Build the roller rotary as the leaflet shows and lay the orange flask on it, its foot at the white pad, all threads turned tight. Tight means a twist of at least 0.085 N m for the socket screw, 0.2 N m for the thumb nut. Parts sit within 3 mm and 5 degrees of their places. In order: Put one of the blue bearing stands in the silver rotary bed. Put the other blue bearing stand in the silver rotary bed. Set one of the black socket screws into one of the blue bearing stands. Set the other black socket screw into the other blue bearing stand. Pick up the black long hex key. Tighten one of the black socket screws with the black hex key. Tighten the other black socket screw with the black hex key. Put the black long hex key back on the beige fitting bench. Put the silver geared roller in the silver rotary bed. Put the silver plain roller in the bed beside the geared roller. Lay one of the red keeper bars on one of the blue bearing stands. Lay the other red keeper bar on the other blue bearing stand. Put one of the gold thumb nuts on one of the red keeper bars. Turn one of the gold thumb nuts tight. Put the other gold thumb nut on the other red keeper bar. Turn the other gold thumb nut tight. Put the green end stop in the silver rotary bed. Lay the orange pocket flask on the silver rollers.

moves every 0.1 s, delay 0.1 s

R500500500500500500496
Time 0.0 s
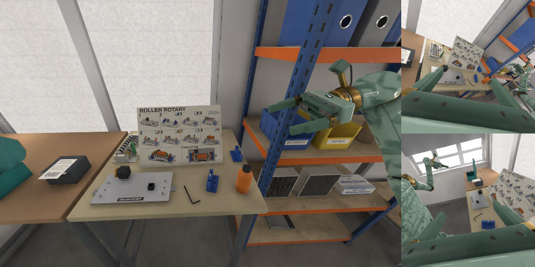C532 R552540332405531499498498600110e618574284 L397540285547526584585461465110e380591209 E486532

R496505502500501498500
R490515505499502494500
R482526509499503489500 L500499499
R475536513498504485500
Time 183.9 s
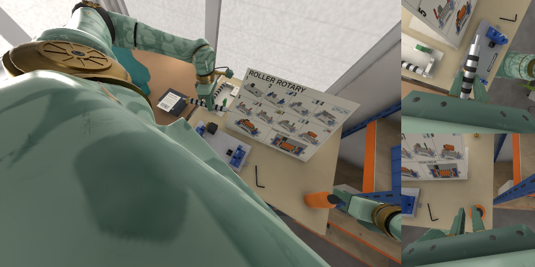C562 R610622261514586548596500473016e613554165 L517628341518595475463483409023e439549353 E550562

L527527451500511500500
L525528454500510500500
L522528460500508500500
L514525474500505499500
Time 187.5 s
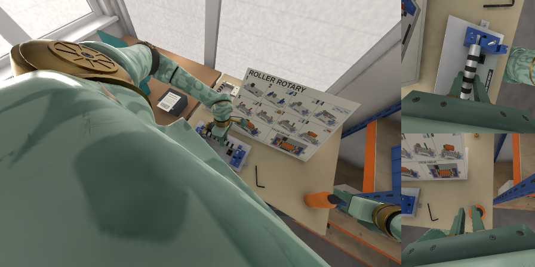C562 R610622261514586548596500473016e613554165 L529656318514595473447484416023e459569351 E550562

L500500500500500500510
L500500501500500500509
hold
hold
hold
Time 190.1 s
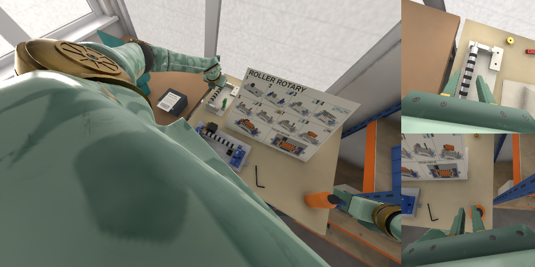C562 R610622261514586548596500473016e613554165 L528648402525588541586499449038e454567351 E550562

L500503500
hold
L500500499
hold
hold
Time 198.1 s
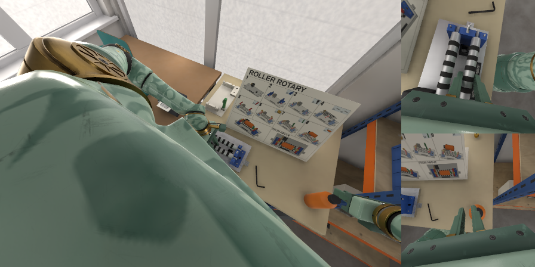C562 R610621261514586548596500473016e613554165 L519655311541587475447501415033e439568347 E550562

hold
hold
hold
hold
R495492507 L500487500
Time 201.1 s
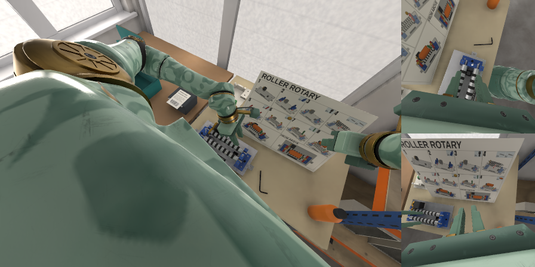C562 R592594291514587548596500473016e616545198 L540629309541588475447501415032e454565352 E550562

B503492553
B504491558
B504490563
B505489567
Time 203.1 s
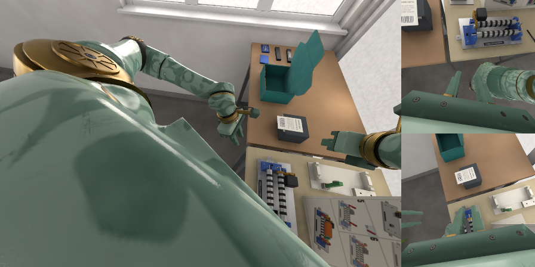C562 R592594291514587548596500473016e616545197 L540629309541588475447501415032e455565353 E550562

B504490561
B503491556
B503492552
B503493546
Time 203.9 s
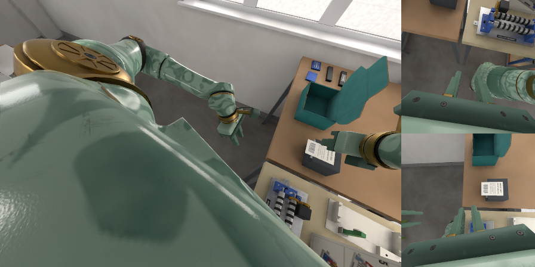C562 R592594291514587548596500473016e617545200 L540629309541588475447501415032e452565352 E550562

B501498515
B500499508
hold
hold
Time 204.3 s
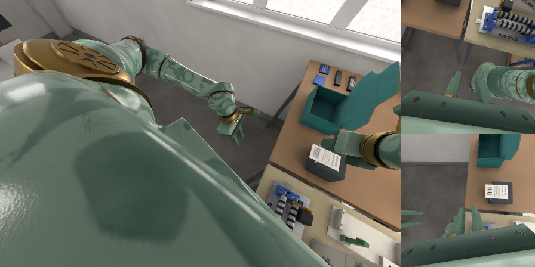C562 R592594291514587548596500473016e617545200 L540629309541588475447501415032e452565351 E550562

hold
hold
E499500
E488499
E467498
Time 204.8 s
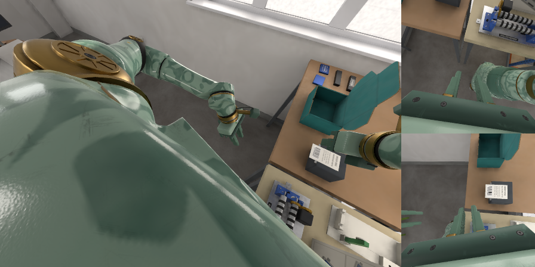C562 R592594292513587548597500474016e618545201 L539629309542588475448501415032e451565351 E550562

E439496
E411495
E385493
E363492
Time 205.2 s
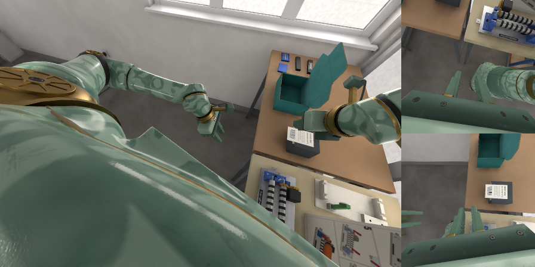C561 R567594318497587550600500507016e622546241 L512630317547588491479501402032e415566327 E530561

E347490
E336490
E332489
E334490
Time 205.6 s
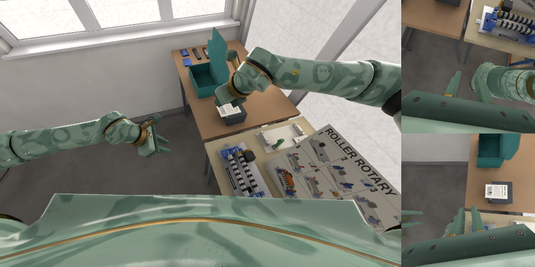C559 R507595340469587539578500562016e596546307 L462630308544588519538501407032e377566261 E496559

E343490
E359491
E379492
E405494
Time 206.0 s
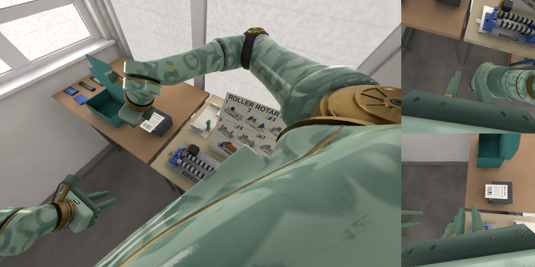C556 R438596319452587511522500598016e528547349 L424631266523588543587501452032e386567176 E457556

E434496
hold
hold
hold
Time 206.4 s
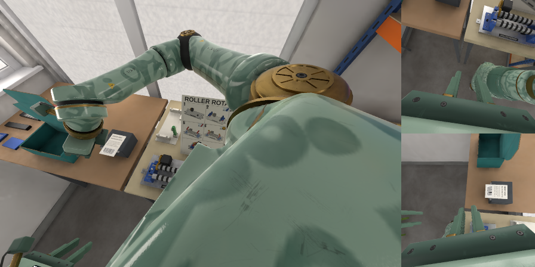C555 R416596298450587497494500600016e494548352 L417631243510588547598501478032e406568146 E441555

hold
hold
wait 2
R509495509500500500518
R519490520500500499500
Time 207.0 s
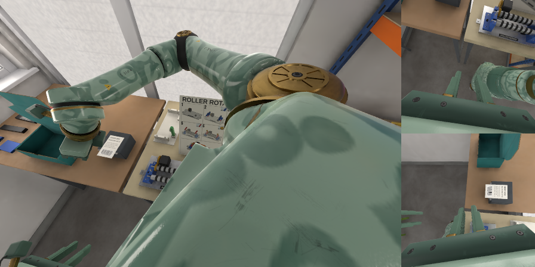C555 R416596297450587497493500600016e493548352 L417631242509588547598501479032e407568145 E440555

R529486531500501499500
R536483539500501499500
R541484543500501498500
R542486545500501497500
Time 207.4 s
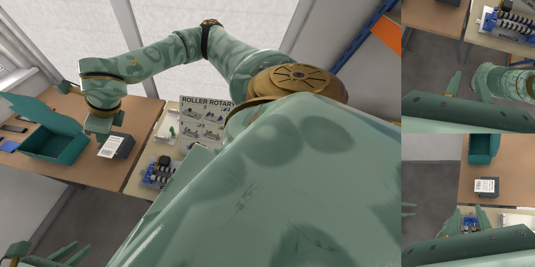C555 R429590312451587497494500600034e509544359 L417631242509588547598501479032e407568145 E440555

R543489546
R543492547500501498500
R544495547500501497500
R544497547
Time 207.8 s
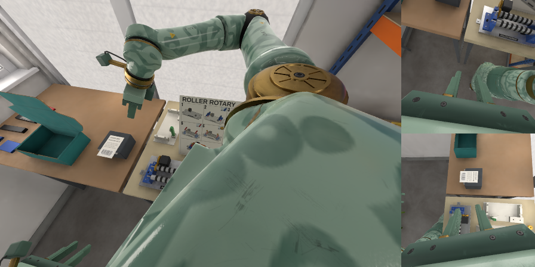C555 R450585335454589498495500600034e543539361 L417631242509588547598501479032e407568145 E440555

R544500547500501498500
R544501547500501497500
R544500547500501497500
R544500547500501498500
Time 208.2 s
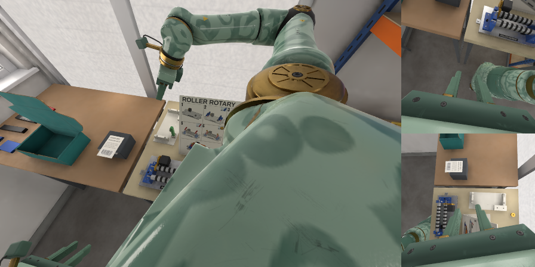C555 R469585355457590499496500600034e566535354 L417631242509588547598501479032e407568145 E440555

R544502546500501498500
R543505545500501498500e524499486
R541513544500501498500
R539523542500501498500
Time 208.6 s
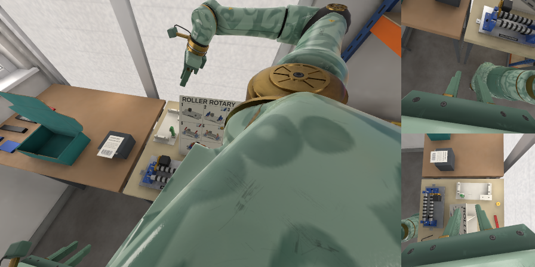C555 R488588376458591499498500600034e577534347 L417631242509588547598501479032e407568145 E440555

R535535537500501498500
R530544531501501498500
R525551526
R521554522
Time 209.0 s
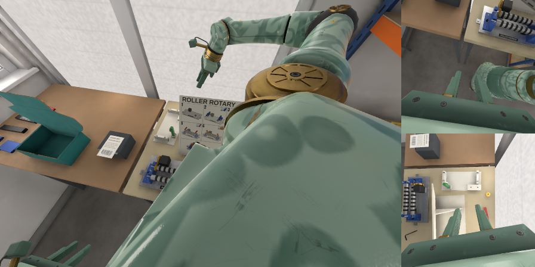C555 R500603389460592499499500600034e578534346 L417631242509588547598501479032e407568145 E440555

R519556520500500499500
R518557519500500498500
R518557519
R518555519501501499500
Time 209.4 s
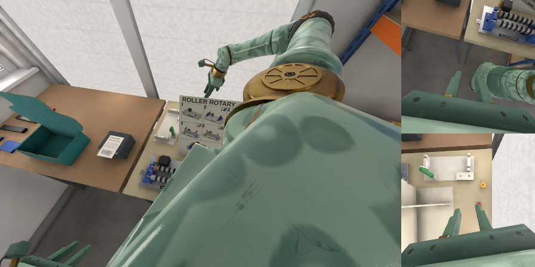C555 R508628398461592499499501600034e571537351 L417631242509588547598501479032e407568145 E440555

R517553519
R515549517501500499500
R509539511
R504528505
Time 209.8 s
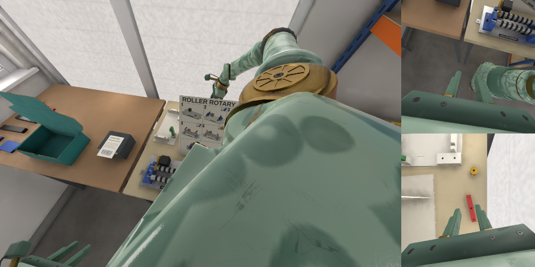C555 R516652406462593499500501600034e554550357 L417631242509588547598501479032e407568145 E440555

R501517501
R500510499
R499505499
hold
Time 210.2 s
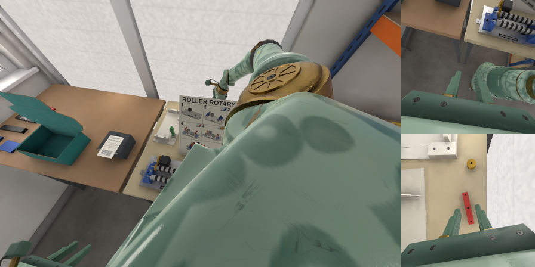C555 R517657407462593500500500600034e551555357 L417631242509588547598501479032e407568145 E440555

hold
hold
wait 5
R498509499
R496519498501499500500
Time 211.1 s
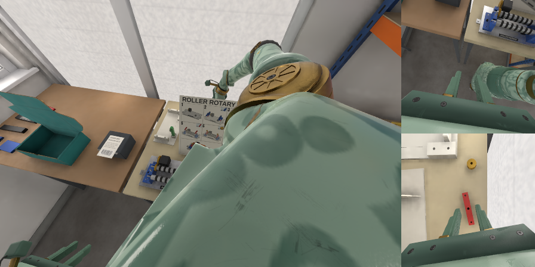C555 R516657407462593500500500600034e551555357 L417631242509588547598501479032e407568145 E440555

R496521498
R498518499
R500511499
hold
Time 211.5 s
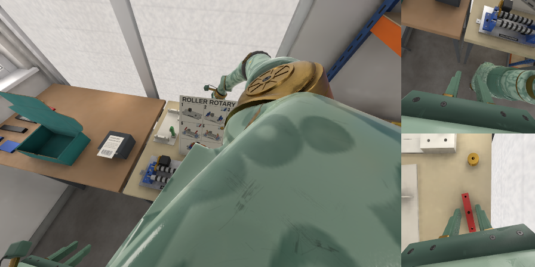C555 R515666406462593500499500600034e546563356 L417631242509588547598501479032e407568145 E440555

hold
hold
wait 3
R500500501
hold
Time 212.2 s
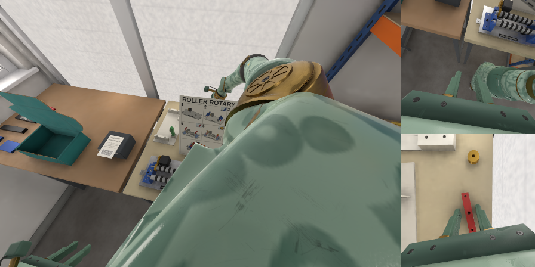C555 R515667406462593500500500600034e545564356 L417631242509588547598501479032e407568145 E440555

hold
hold
R500500500500500500467
hold
hold
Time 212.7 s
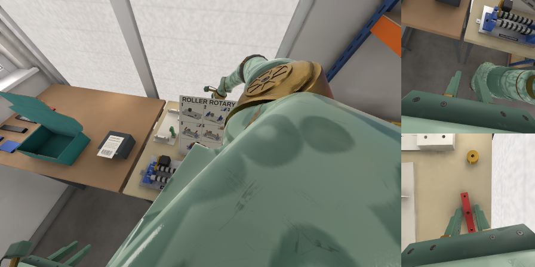C555 R515667406463593500500500600016e545564356 L417631242509588547598501479032e407568145 E440555

hold
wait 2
R499487499e506483505
R496473499
R485464496500498500500
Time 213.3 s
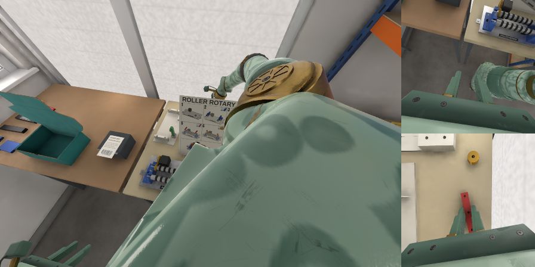C555 R515665406463593500499499600015e546561357 L417631242509588547598501479032e407568145 E440555

R470462493499496500500
R457464491499495500500
R448468489499494500500
R445470489500494500500
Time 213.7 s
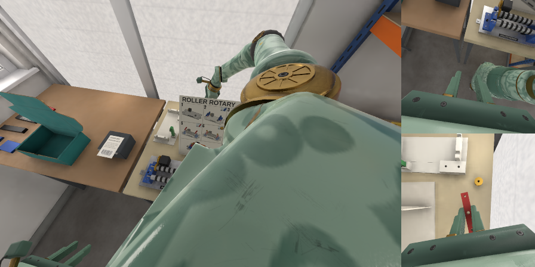C555 R500647403463593498493500600015e549547360 L417631242509588547598501479032e407568145 E440555

R445470489500494500500
R445470489500494500500
R445470489500494500500e472488505
R445470489500493500500e467486504
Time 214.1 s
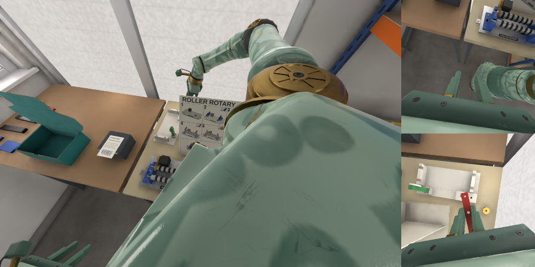C555 R476634398463593494484500599015e539542362 L417631242509588547598501479032e407568145 E440555

R446471487500493500500
R448473480500491500500
R451474472500487501500
R459479460500483500500
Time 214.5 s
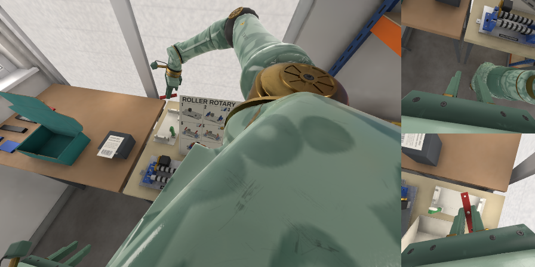C555 R452622391465593489471500596015e525537362 L417631242509588547598501479032e407568145 E440555

R468486449500480500500
R479492441499477500500
R488496437499475500500
R494499436499476500500e490494499
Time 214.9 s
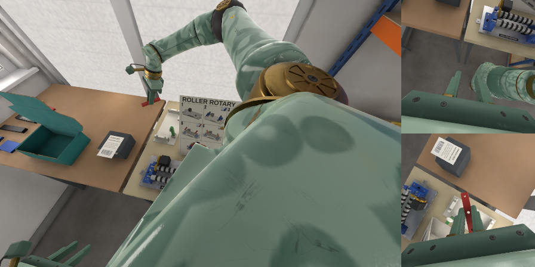C555 R441617371469593480446500584015e520534362 L417631242509588547598501479032e407568145 E440555

R498502436499476500500e490494498
R507505437499477500500e496499499
R517507440500480500500e500503500
R530512445500483499500e510506502
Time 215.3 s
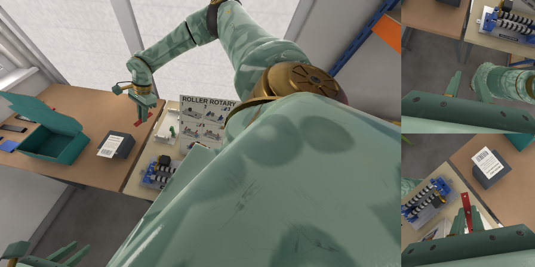C555 R441618340479593470417499556015e517533361 L417631242509588547598501479032e407567145 E440555

R539514451499486500500e517509503
R545517458499490500500e524513503
R548518462499492499500e526517502
R550518463499493499500e526516501
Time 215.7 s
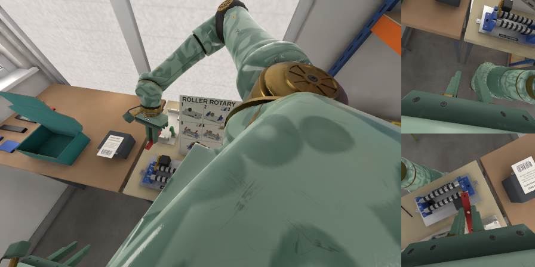C555 R456624322484593467409499541015e524536362 L417631242509588547598501479032e407567145 E440555

R551518463499493499500e527517500
R550517464500493500500e525518498
R549518465500493500500e522518497
R546519467500493500500e518521495
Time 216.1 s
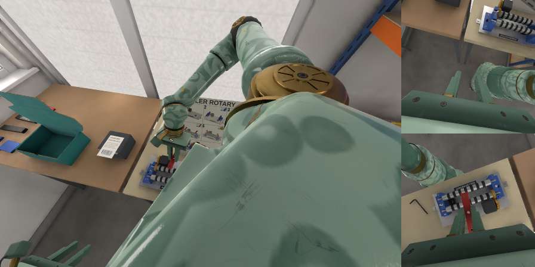C555 R480632304489593465404499530015e537546362 L417631242509588547598501479032e407568145 E440555

R541520471500494499500e512519496
R527520481500496499500
R513520491500498500500
R505515497e499511497
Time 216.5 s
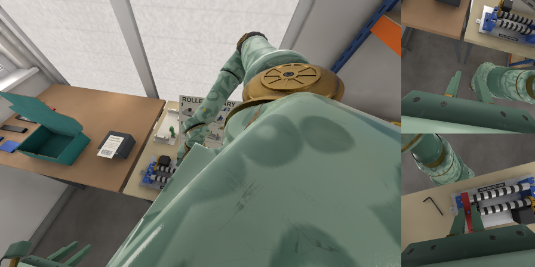C555 R495641293492593464403500522015e539553360 L417631242509588547598501479032e407568145 E440555

R501508500e502508497
R500503500
R500501500
hold
